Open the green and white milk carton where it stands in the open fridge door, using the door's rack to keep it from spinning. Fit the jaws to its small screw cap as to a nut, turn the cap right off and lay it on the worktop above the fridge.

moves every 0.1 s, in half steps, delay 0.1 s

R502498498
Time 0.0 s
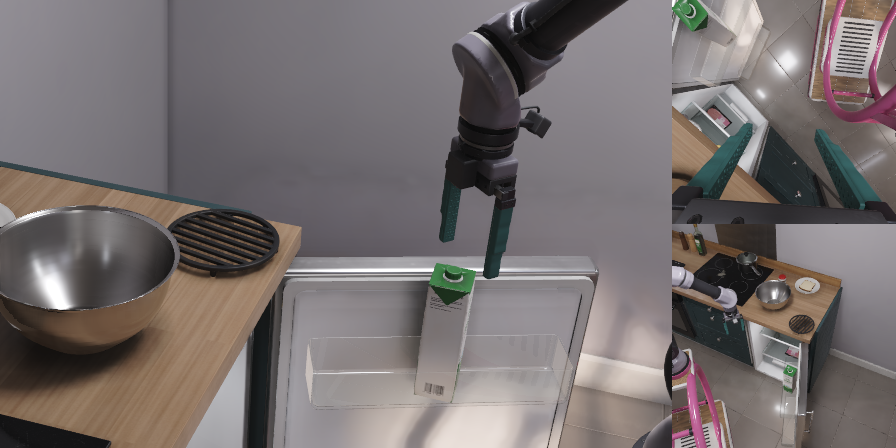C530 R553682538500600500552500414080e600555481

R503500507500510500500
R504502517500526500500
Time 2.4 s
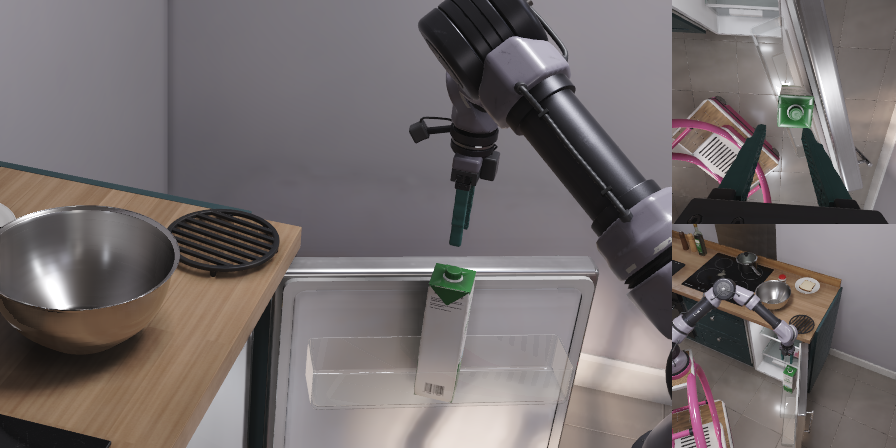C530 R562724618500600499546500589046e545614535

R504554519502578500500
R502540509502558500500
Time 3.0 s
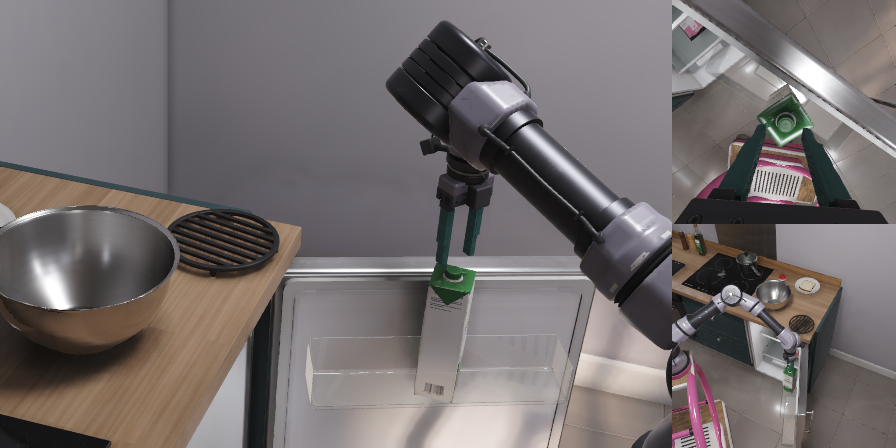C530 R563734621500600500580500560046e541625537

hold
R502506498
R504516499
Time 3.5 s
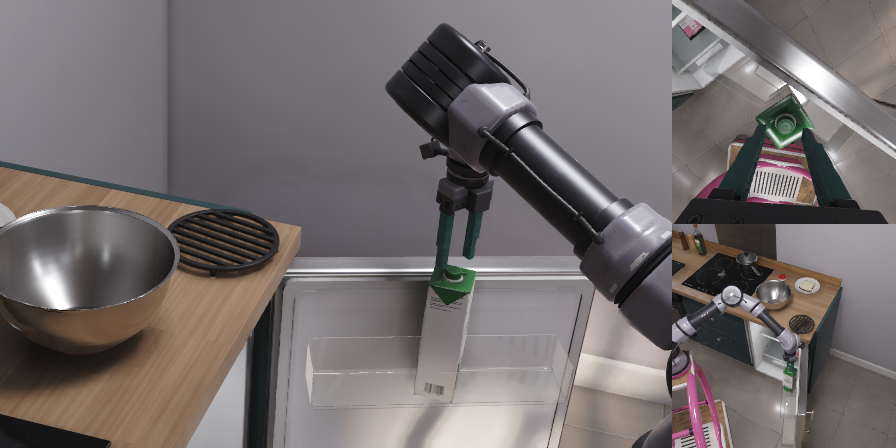C530 R563737621500600500580500560046e541627538

R504526501
R500520498500500500500
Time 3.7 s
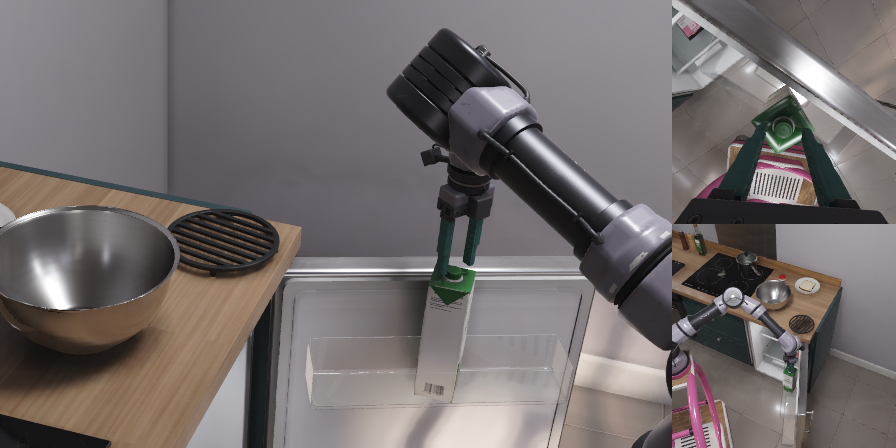C530 R563740621499600500580500560046e541629539

R502512498
R500504498
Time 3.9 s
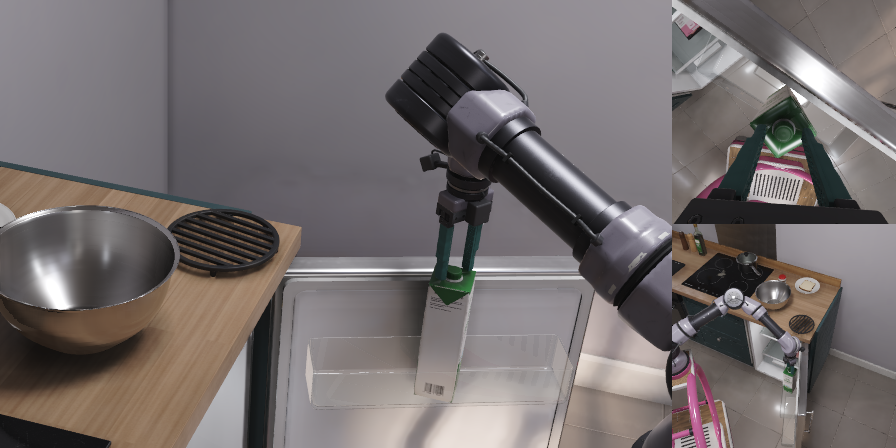C530 R563742621500600500580500560046e541630540

hold
R502498498500500500460
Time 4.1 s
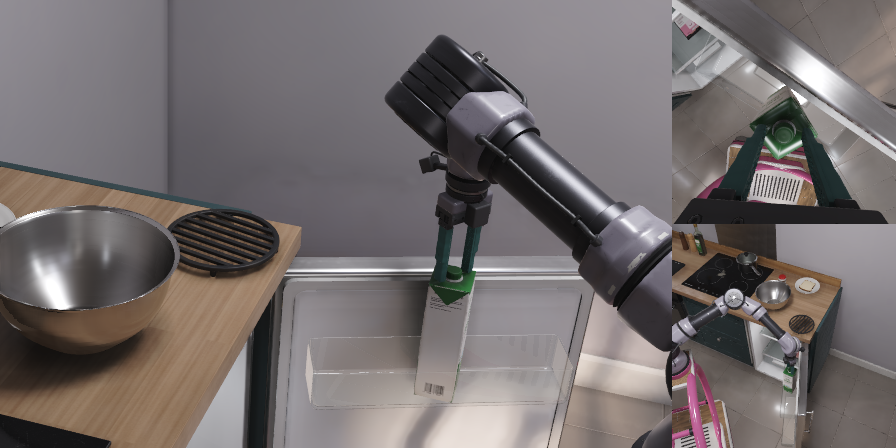C530 R563742621500600500580500560046e541630540

R502498498500500500460
R502498498500500500460
hold
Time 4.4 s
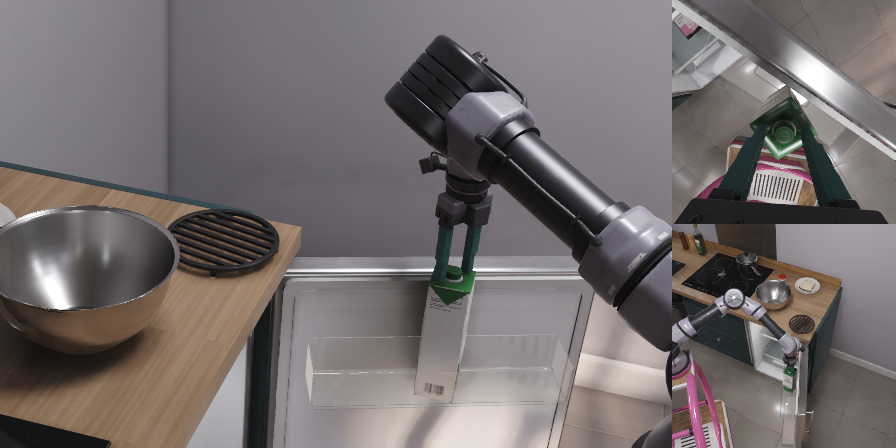C530 R563742621500600500580500560031e541631540

R500496500500500500474
hold
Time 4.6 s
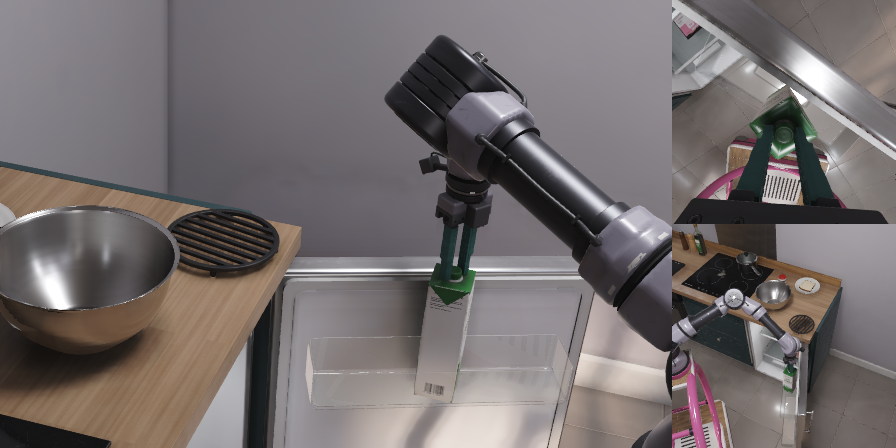C530 R563742621500600500580500560026e541631540

hold
R502496498
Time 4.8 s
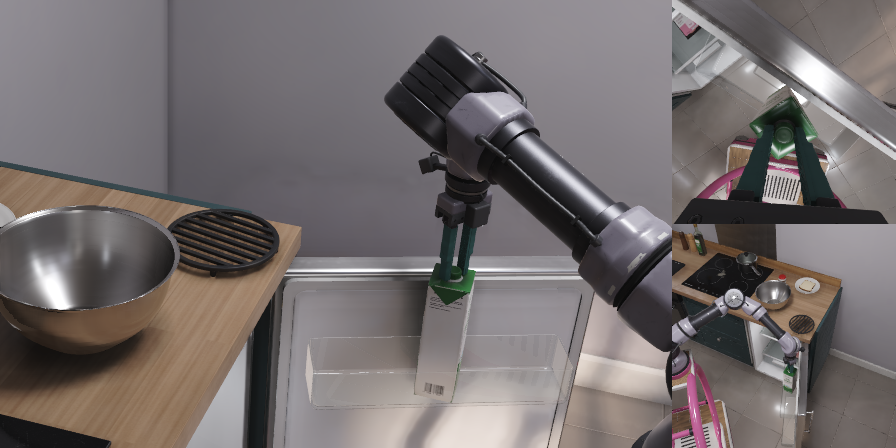C530 R563742621500600500580500560026e541631540

hold
hold
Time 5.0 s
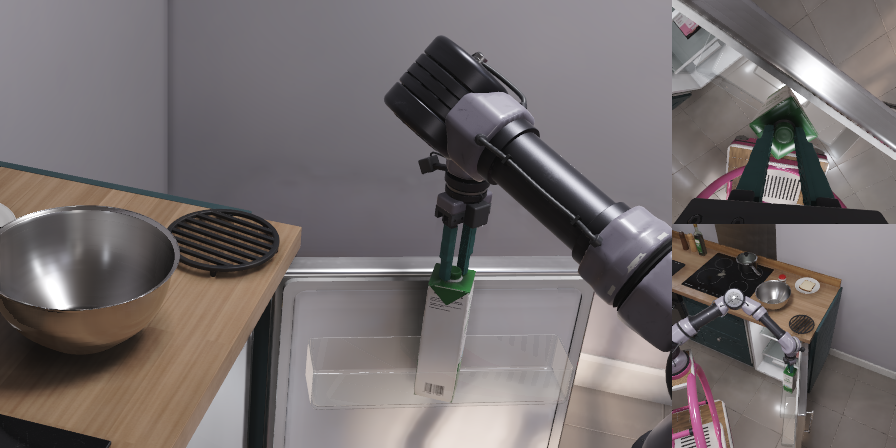C530 R563742621500600500580500560026e541631540

hold
hold
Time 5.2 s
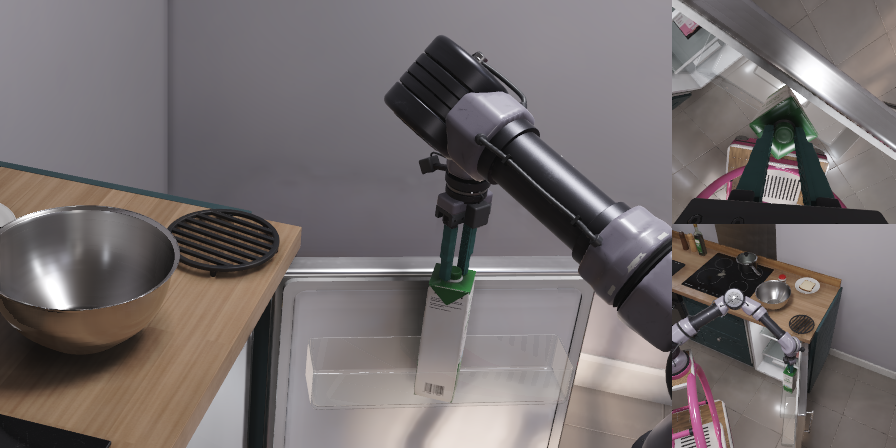C530 R563742621500600500580500560026e541631540

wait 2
R502494498
R502492498
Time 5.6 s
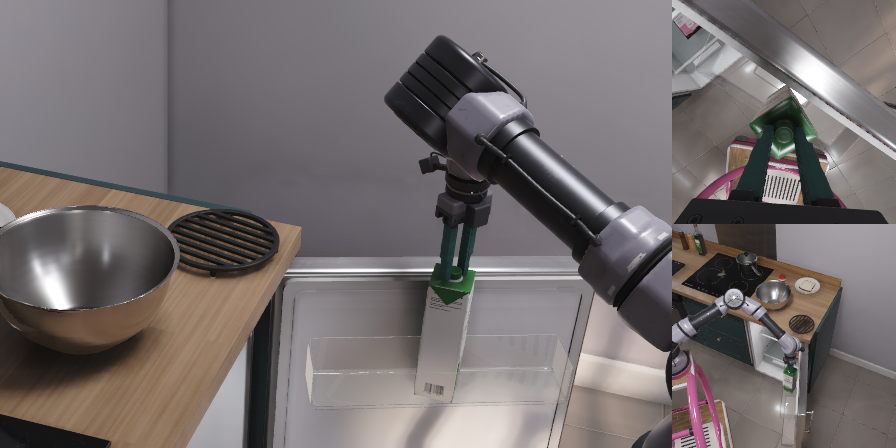C530 R563742621500600500580500560026e541631540

hold
hold
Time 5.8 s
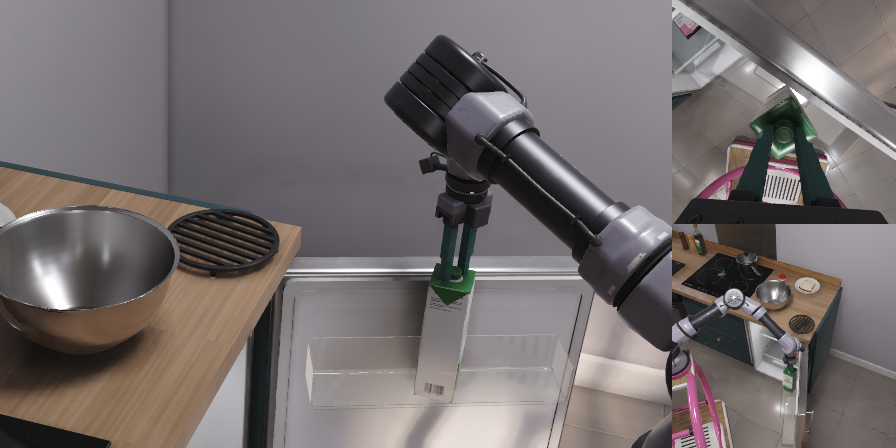C530 R563742621500600500580500560026e541630539

R503490503500488500500
R505490507500476500500
